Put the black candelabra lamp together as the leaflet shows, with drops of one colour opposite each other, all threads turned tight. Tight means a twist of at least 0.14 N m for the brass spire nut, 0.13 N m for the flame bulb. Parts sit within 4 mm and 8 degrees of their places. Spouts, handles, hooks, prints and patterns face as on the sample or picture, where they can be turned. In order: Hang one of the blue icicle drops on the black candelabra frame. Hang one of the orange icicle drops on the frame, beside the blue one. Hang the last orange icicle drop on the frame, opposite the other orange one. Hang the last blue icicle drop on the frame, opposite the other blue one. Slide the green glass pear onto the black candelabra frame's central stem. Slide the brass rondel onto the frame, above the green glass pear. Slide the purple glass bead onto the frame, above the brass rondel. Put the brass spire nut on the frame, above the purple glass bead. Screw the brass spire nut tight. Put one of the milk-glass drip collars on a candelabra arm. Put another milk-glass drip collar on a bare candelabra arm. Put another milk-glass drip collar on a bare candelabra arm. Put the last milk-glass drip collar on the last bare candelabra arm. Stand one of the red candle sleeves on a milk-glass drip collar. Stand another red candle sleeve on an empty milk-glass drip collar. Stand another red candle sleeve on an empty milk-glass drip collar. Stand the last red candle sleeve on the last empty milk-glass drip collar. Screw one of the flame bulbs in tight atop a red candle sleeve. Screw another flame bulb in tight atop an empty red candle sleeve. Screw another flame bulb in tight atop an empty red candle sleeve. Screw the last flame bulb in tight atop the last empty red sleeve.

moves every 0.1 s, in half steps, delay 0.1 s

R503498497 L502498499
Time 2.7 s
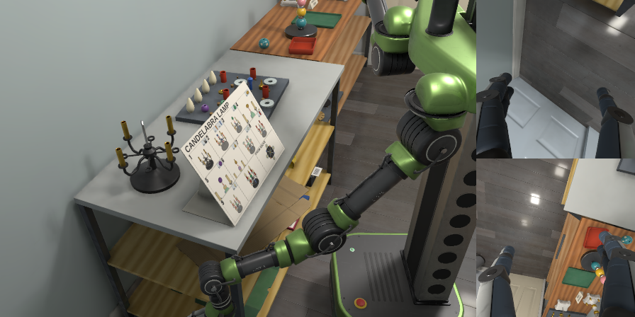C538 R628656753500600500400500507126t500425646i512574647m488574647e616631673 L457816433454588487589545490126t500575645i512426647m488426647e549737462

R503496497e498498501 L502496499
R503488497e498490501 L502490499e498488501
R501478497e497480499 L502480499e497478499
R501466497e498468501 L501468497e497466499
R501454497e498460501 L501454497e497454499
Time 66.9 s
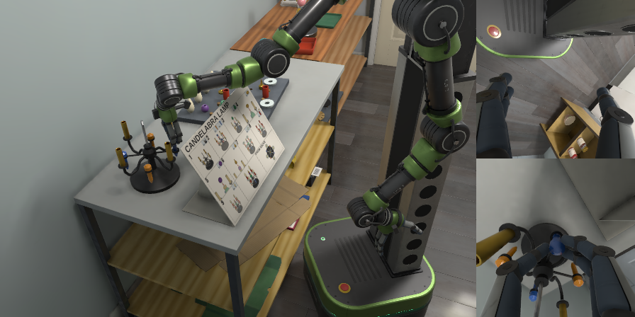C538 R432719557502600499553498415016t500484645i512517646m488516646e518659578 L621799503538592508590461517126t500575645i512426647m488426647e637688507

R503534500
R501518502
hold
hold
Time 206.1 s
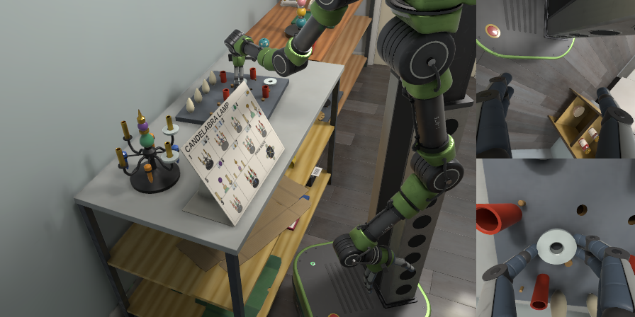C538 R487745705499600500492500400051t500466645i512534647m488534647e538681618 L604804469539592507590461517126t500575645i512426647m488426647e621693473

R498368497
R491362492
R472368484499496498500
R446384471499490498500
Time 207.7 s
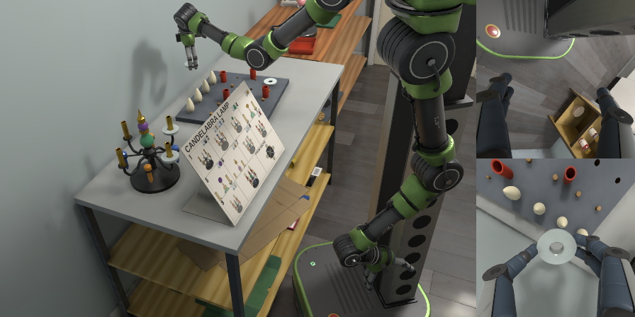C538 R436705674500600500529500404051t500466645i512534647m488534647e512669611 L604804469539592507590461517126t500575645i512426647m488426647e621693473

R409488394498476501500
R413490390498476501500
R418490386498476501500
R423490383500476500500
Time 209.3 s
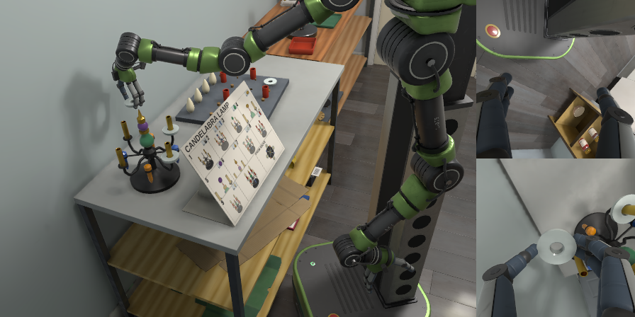C538 R392700593500600499574499433051t500466645i512534647m488534647e491655578 L604804469539592507590461517126t500575645i512426647m488426647e621693473

R488490359500476500500
R495490358498476501500
R501488359498478501500
R507488360498478501500
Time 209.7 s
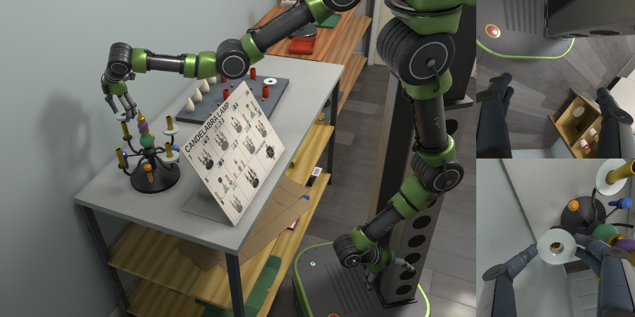C538 R389699570501600500583499444051t500466645i512534647m488534647e489653568 L604804469539592507590461517126t500575645i512426647m488426647e621693473

R512490360500478500500
R515490361500478500500
R515498374500480500500
R514510398500484500500
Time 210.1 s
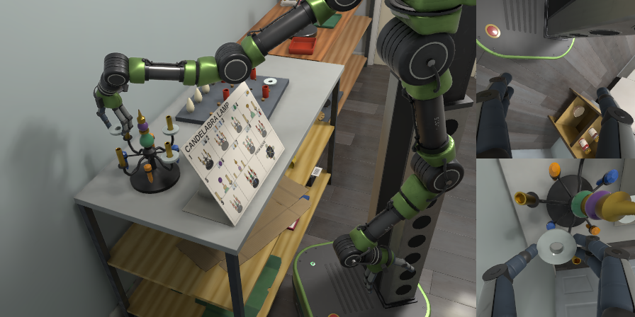C538 R390698546500600500589500455051t500466645i512534647m488534647e490651557 L604804469539592507590461517126t500575645i512426647m488426647e621693473

R511516433500488500500
R508512465
hold
R503500498
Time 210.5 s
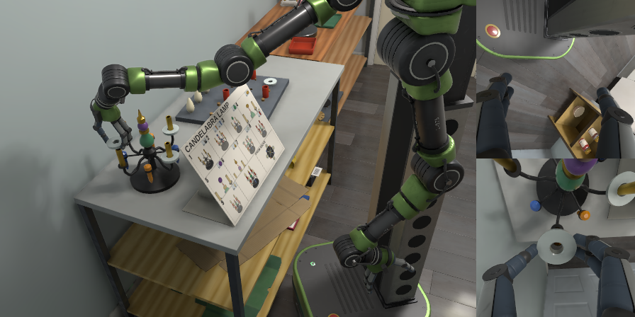C538 R392700532500600500592500462051t500466645i512534647m488534647e490649551 L604804469539592507590461517126t500575645i512426647m488426647e621693473

hold
hold
R503504500498500501500
R504512502
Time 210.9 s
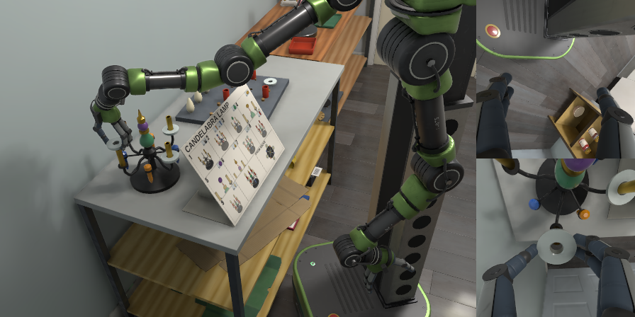C538 R392700532501600500593500462051t500466645i512534647m488534647e490649550 L604804469539592507590461517126t500575645i512426647m488426647e621693473

R504518502
R504520502
R501524502
R503530500
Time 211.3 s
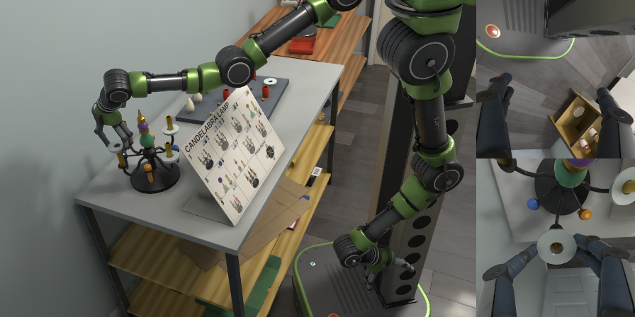C538 R392703532500600499593500462051t500466645i512534647m488534647e491650551 L604804469539592507590461517126t500575645i512426647m488426647e621693473

R503540500
R503552500
R503558500
R503558500
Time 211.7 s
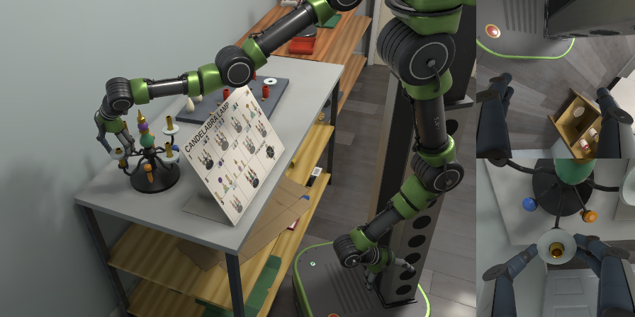C538 R392711532500600499592500462051t500466645i512534647m488534647e491650551 L604804469539592507590461517126t500575645i512426647m488426647e621693473

R503546500
R503534500
R503518500
hold
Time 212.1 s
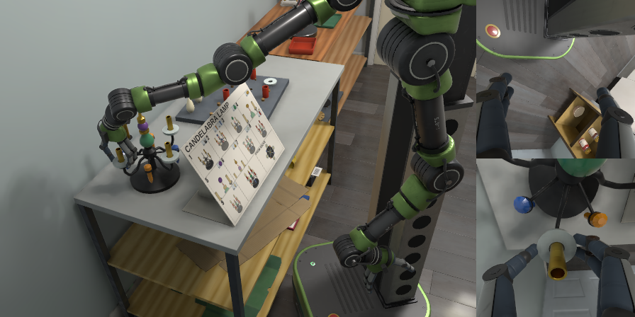C538 R392718532500600499593499462051t500466645i512534647m488534647e490648550 L604804469539592507590461517126t500575645i512426647m488426647e621693473

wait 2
Rt500507499i500493499m500494499
Rt500502500i500498500m500498500
Rt500499500i500501500m500501500
Rt500498500i500502500m500502500
Rt500497500i500503500m500503500
Rt500496500i500504500m500504500
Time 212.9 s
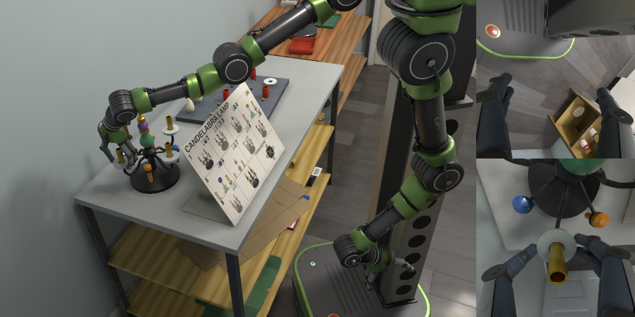C538 R392719532500600499593500462055t500464645i512536647m488536647e489647550 L604804469539592507590461517126t500575645i512426647m488426647e621693473

Rt500488500i500512500m500512500
Rt500487500i500512500m500512500
hold
hold
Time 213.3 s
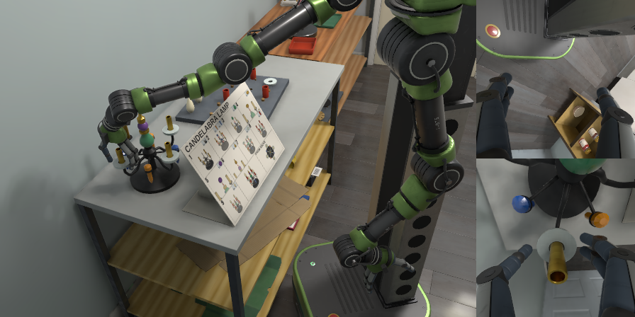C538 R392719532500600499593500462077t500453645i512547647m488547647e489647550 L604804469539592507590461517126t500575645i512426647m488426647e621693473

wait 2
R504494502
R502468503
R502434503
R504398505
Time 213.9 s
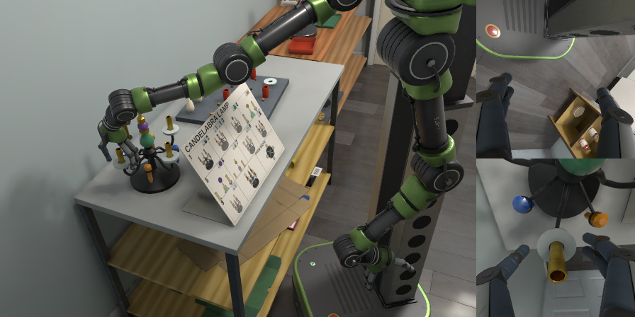C538 R392719532500600499593500462082t500450645i512549647m488549647e490648550 L604804469539592507590461517126t500575645i512426647m488426647e621693473

R510376510
R520366522
R534372540499502498500
R552396563499514498500
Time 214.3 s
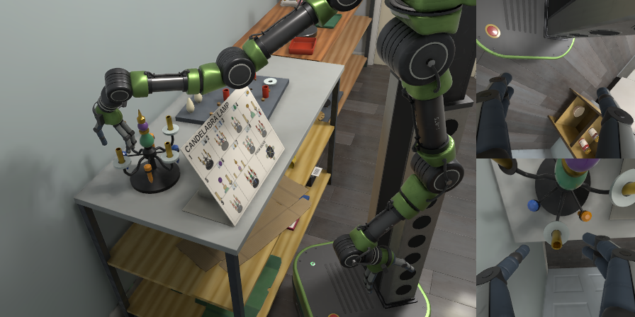C538 R393700533499600499593500462082t500450645i512549647m488549647e492652552 L604804469539592507590461517126t500575645i512426647m488426647e621693473

R567422585499528498500
R579456601502538499500
R584484610502540499500
R588506614500538497500
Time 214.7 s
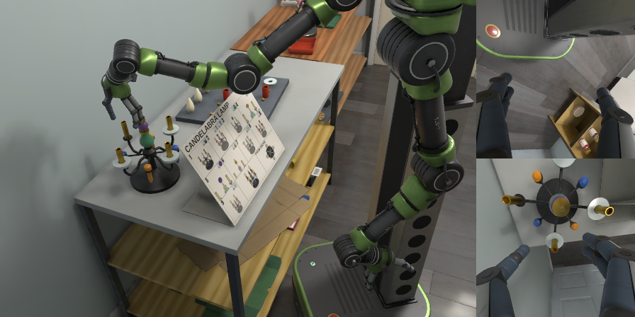C538 R402685545499600499587500451082t500450645i512549647m488549647e496660557 L604804469539592507590461517126t500575645i512426647m488426647e621693473

R588518614500536497500
R590524615500536497500
R590526615502536499500
R589526616502534499500
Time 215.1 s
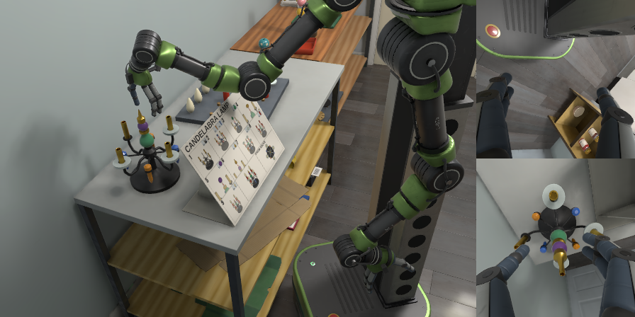C538 R416687564500600499575499434082t500450645i512549647m488549647e505672565 L604804469539592507590461517126t500575645i512426647m488426647e621693473

R588526614502534499500
R588526612500534497500
R588526612502534499500
R588524612502534499500
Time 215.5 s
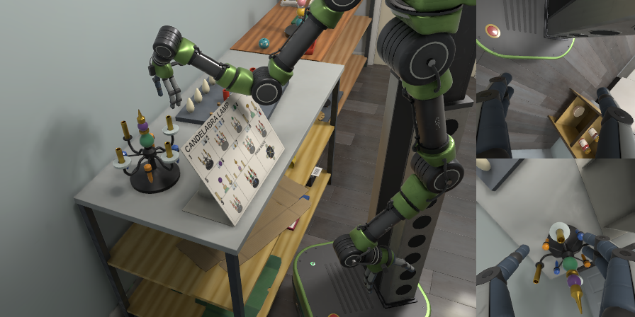C538 R430691583499600499561499421082t500450645i512549647m488549647e515681573 L604804469539592507590461517126t500575645i512426647m488426647e621693473

R588524612502534499500
R588524612500534497500
R588524612500534500500
R589524613500534500500
